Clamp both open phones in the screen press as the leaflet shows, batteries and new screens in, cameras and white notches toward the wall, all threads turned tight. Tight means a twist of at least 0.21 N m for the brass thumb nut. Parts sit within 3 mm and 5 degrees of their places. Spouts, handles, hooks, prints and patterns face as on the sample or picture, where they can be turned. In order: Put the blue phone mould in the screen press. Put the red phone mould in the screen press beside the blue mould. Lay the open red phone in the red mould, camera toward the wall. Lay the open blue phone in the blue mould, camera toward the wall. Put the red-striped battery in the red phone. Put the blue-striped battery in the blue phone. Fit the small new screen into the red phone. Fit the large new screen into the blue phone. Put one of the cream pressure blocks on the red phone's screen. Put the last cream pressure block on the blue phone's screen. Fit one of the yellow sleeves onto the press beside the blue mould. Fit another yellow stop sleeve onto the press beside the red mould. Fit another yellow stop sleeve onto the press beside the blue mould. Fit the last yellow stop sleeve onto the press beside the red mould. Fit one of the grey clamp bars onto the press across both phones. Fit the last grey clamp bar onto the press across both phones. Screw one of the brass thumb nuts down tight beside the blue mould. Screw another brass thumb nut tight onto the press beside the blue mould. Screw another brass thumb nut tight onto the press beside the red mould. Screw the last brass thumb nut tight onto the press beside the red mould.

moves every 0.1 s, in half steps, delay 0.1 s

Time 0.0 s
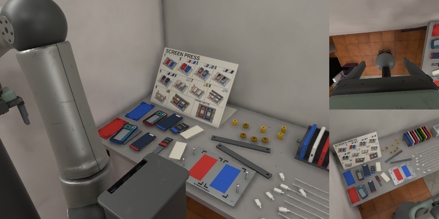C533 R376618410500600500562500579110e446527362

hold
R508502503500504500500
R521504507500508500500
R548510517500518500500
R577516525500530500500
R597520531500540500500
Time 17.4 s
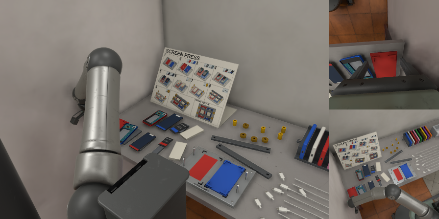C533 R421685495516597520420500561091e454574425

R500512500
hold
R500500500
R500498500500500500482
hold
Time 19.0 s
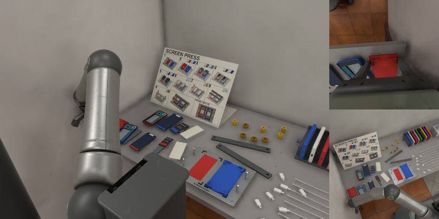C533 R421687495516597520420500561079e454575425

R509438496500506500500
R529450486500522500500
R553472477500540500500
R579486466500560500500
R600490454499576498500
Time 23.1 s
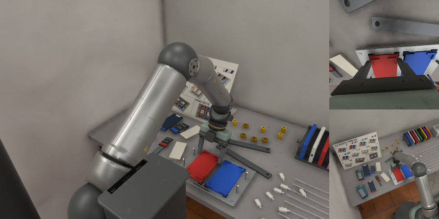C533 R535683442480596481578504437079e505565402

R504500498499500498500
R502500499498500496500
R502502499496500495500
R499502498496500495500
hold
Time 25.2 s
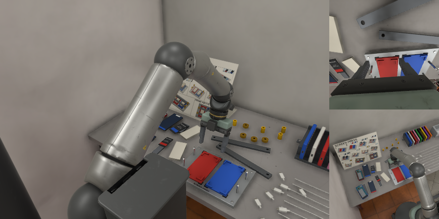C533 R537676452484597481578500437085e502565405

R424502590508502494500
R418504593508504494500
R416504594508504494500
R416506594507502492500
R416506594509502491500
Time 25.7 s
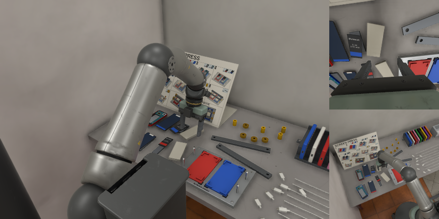C533 R517676477489599488576500435075e490569415

R415506592510502493500e455532535
R417504591508502494500e457540536
R420504592508504494500
R419506590508504494500
R429506579508502494500
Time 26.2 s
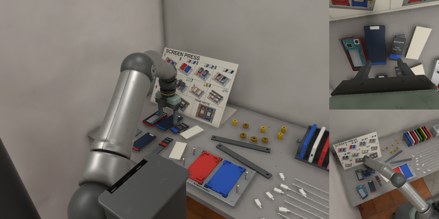C533 R493677503496600495574500433075e476580426

R444506563506500495500
R463508542
R482518522502500499500
R495518507502502499500
hold
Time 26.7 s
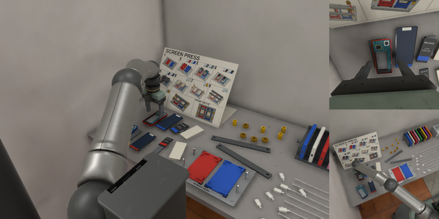C533 R480680518500600499574499432075e468594433

hold
hold
R499510503496498497491
R500520504495498494500
R499524503496498495500
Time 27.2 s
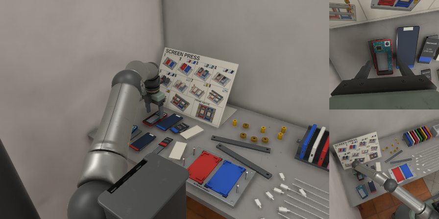C533 R480682518501600499574498432066e467596433

R500520500
hold
R500504500
R500500500500500500486
hold
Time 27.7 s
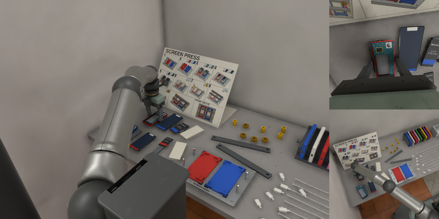C533 R479686518503600497574496433066e466601434

hold
hold
hold
R500500500500500500493
R500500500500500500504
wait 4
R501486497
R502470495
R512458479
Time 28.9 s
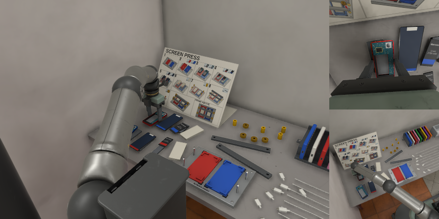C533 R480685518503600497574496433058e466600434

R525456459
R539466433503498501500
R550480409
R555486398500498500500
R557488397500498500500
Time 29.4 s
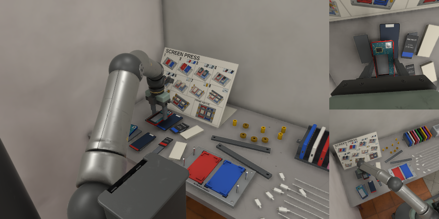C533 R488676504503600499575497434058e470576425

R558488394501498502500
R558488394
R557488397500498500500e534444441
R557488397500496500500
R558488394
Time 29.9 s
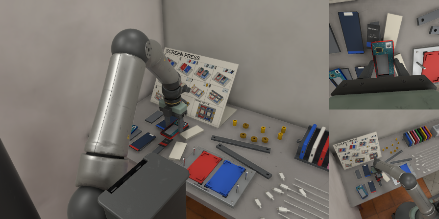C533 R504672475502600500576498435058e478556409

R556488395501498502500
R557488397
R556490400500498500500
R551498409500498500500
R544510421501498502500
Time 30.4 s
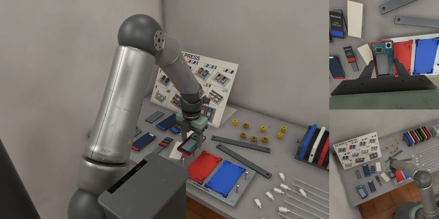C533 R520669446502600502578500437058e486545393

R529534446
R517552470
R507546488
R502530495
R500514500
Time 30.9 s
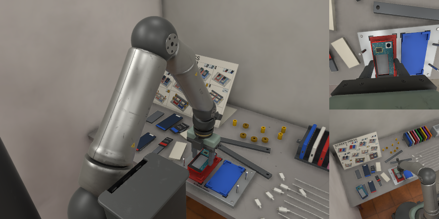C533 R527679433501600502578501438058e494547391

hold
hold
R500500500
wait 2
R500502500
R500504500
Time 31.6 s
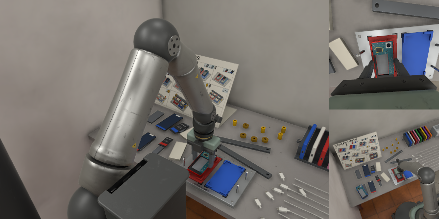C533 R527680433501600502578501438058e494547391

R500506500
R500508500
R499504498
R496500497
R498500496498500501500
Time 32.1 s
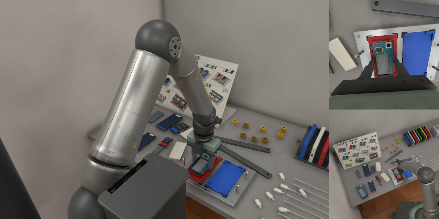C533 R527682433501600502578501438058e494548392

R501502497496500502500
R502502499
R502502499498500501500
R502502499496500497500
R502502499494500492500
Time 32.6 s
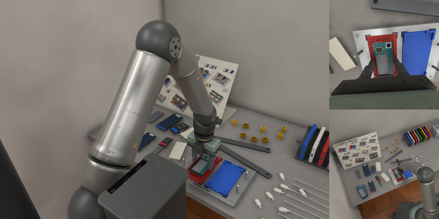C533 R527682432500600500578500438058e495549393

R501504502
R499506503
hold
hold
hold
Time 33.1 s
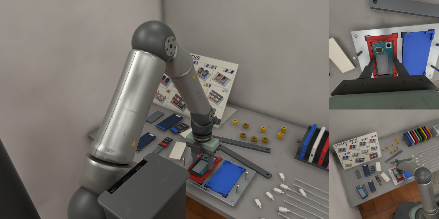C533 R527683433503600497578496438058e492550395

R500502500500498500510
R500502500500498500506
R500498500500500500500
R496484502
R489472505
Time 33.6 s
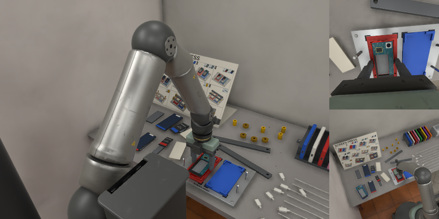C533 R527683433503600497579496438064e492550395

R471474518500498500500
R449484538500496500518e475492503
R424492554501496502500e466498516
R406498567501494502500e454502529
R398500574501494502500
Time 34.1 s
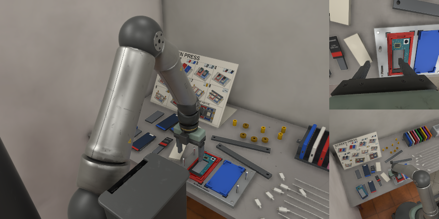C533 R513678442503600498580496441082e485547396

R396502574501494502500
R395500573501494502500
R395500573503492501500
R397500572503492501500
R397502572501494502500
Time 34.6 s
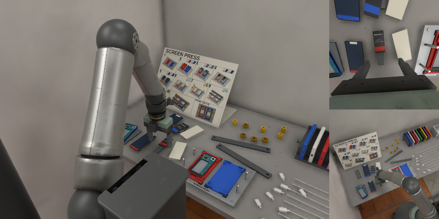C533 R484678463502600499584498446082e470550405

R397502572501494502500
R398500574501494502500
R399500571501494502500
R406502567503494501500e463536529
R422502555503494501500
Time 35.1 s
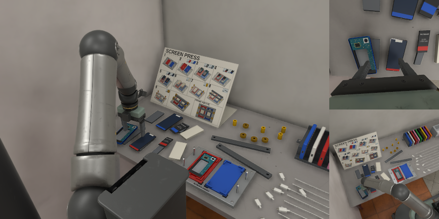C533 R456678483501600499587499451082e456558414

R442504541501496502500
R465514524
R487520511
R497514504
hold
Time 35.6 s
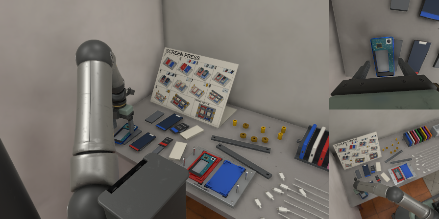C533 R445681490500600500588499453082e450566420

hold
hold
R500510500
R500520500
R500524500
R500520500
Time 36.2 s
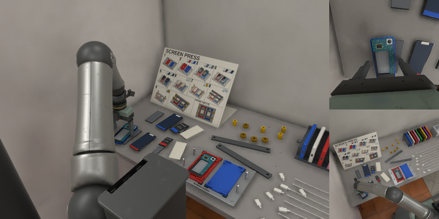C533 R444684491500600500588500453082e450568421

R500512500
hold
hold
R500498500500500500477
hold
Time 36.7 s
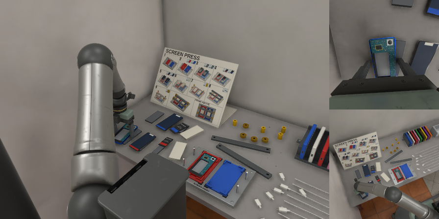C533 R444686491500600500588500453082e450569422

R500500500
hold
hold
R500500500501500502493
R500500500501500502504
hold
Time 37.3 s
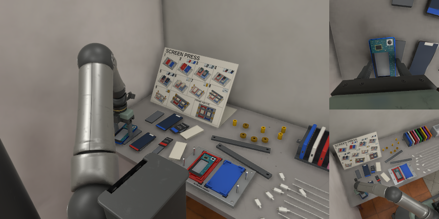C533 R444686491500600500588500453065e450569422

hold
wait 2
R500486500
R505470497
R520458486
R539456470500502500500
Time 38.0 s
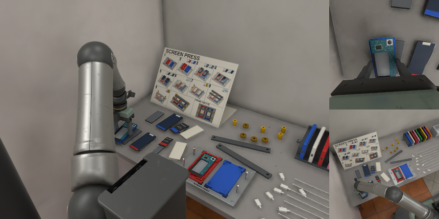C533 R445683490499600500588501453065e451567420

R566464453500504500500
R588480438500504500500
R596488432500506500500
R597486429501506502500
R597486429501506502500
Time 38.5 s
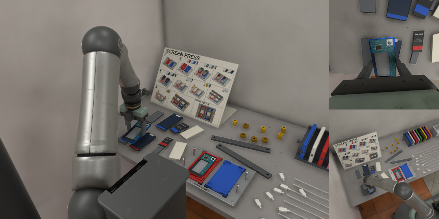C533 R464675477499600501587501450065e460554410

R599486430
R598488431500504500500
R598488431502506499500
R597486429500506500500e551478453
R597486429500506500500
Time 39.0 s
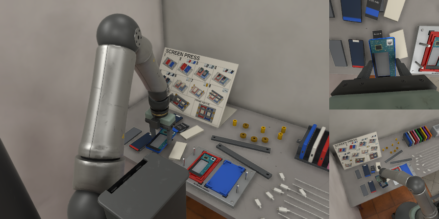C533 R491672457499600503584503446065e474545398

R599488430501506502500
R598488431501504502500
R598486431500504500500
R597486429502506499500
R599486428502506499500
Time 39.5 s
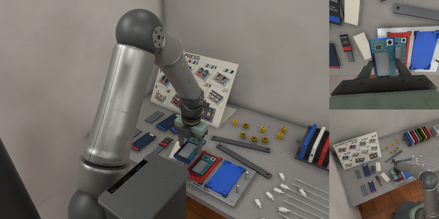C533 R518668437498600503581504442065e487541386

R596492432500506500500
R583508442500504500500
R568528452500504500500
R546550467
R525562483
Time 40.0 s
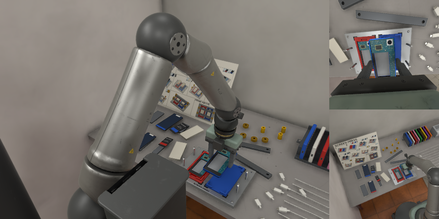C533 R542669420497600505578505438065e498542379

R508550494
R501532497
R500514500
hold
hold
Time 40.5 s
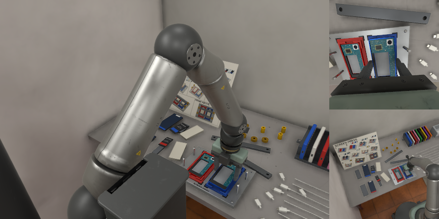C533 R546680418498600505578505438065e505548382

R498500501
hold
hold
R500502500
R500504500
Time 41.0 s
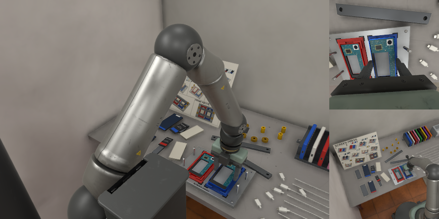C533 R546680418498600505578505438065e505548382

R500506500
R500506500
R499504498
R496502497
R499500498499500503500
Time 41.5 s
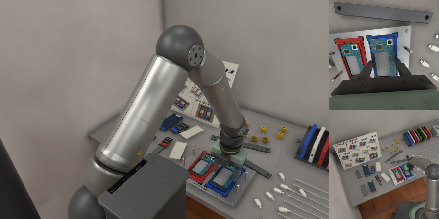C533 R545682418498600505578505438065e506549383

R500502500497500504500
R502502499
R502502499
R504502498496500497500
R502502499495500494500
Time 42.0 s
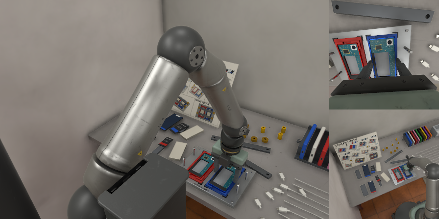C533 R546682417496600503578505438065e506550383

R500504500495500494500
R498504501
hold
hold
R500500500
hold
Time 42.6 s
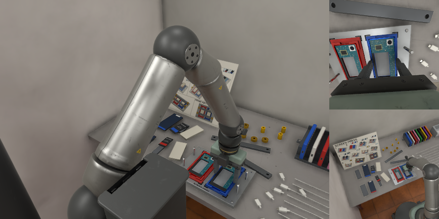C533 R546683417500600500578500438065e504550386

R500500500500500500510
R500500500500500500506
hold
hold
R500498500
R498484501e498490487
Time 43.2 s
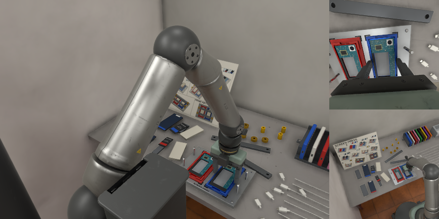C533 R546683417500600500578500437071e504550386

R497466504500502500500e487480482
R488446512500510500500
R474436528499520498500
R453454549496538497500
R433482572496554497506
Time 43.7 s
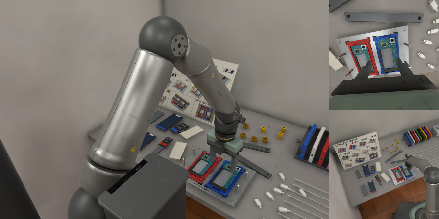C533 R541671422501600500570499429071e497545384

R420500587495564498500
R415506590494568496500
R413508591494570496500
R411510592493570499500
R414508593494570501500
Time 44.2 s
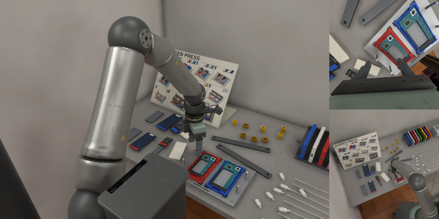C533 R518671446501600493514493401077e478548400

R414508593494570501500e447538552
R416508587494566501500
R425512578496560502500
R442526559498546501500
R463538538498530501500
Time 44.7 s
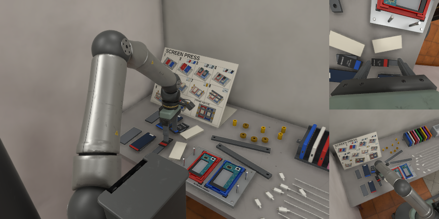C533 R496674470495599489455487411077e464559414

R481538520499516503500
R495530507
R500518500
hold
hold
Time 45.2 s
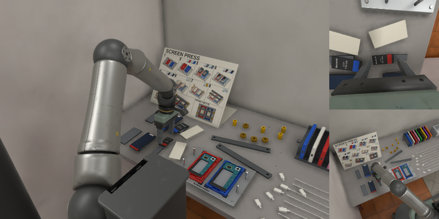C533 R492682473492599488446486417077e462566420

hold
R500510500502500499500
R501522502
R501524502501500497500
R500518500
R499510498
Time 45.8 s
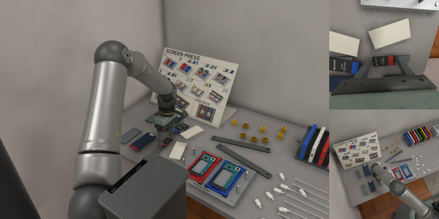C533 R493686474493599489446487417077e462568421

hold
hold
R500500500500500500488
hold
hold
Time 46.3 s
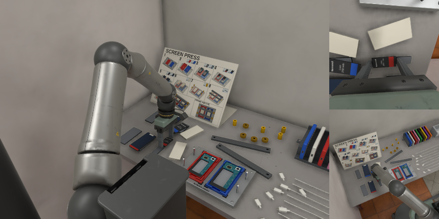C533 R492687473494599489446488416069e462568421

hold
R500500500500500500495
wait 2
R500484500
R503468496
R512452483500502500500
R526444465501502497500
R547452440502504495500
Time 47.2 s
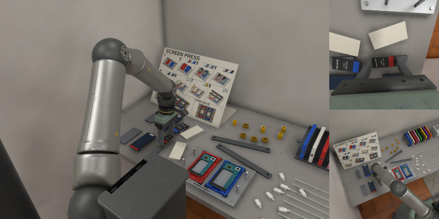C533 R494681472494599490446488417069e461564419

R561470420502506495500
R569480409502506495500
R572480405501506493500
R570480406500506491500e527462456
R568484410500506491500
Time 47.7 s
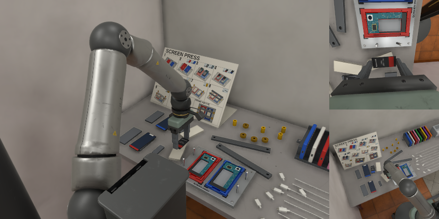C533 R510672450499600492441493419069e466551407

R556494422
R545506441500504496500
R529530464
R512548483
R505546496
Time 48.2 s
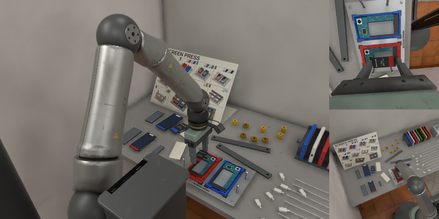C533 R524672432504600493438497422069e473547400

R502532499
R500516500
hold
hold
R500502500
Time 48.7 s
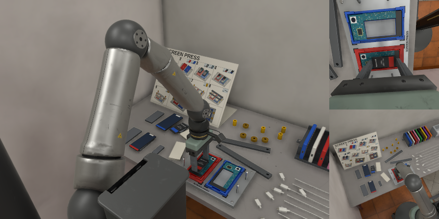C533 R525680431504600493438497422069e476550404

R501508502
R501508502
R500506500
R501504502
R502502504502500499500
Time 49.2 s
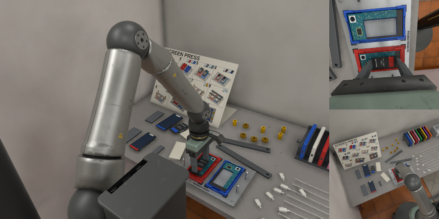C533 R525682431504600493438497422069e476551405

R501500502503500496500
R500500500506500495500
R498502501
R496502502
R496502502505500506500
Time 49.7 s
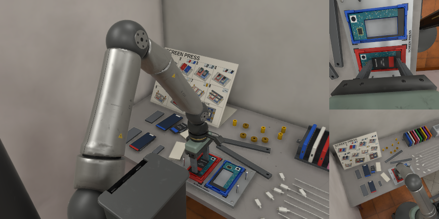C533 R525682431506600496438501422069e476551404

R500502500510500511500
R502502499506500508500
R500502500
hold
hold
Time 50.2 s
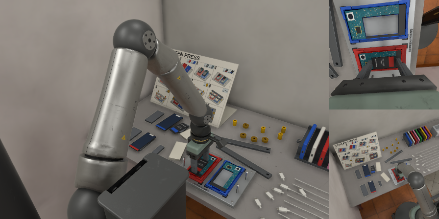C533 R524682432501600500438500422069e481550402

R502502499500500500510
R502502499500500500506
hold
hold
R500492500
R500476500
